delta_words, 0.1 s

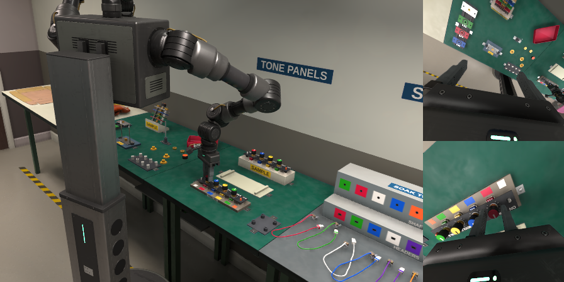R 7 719 1348, 0 100 0, -50 1 86, 32. L -430 257 1892, 0 100 0, 88 0 -47, 110. Base. Camera 778, 1 38 93, 100 -3 0

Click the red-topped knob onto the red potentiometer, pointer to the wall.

R up 10 tipaway 0 open 5 L right 0 B500500500
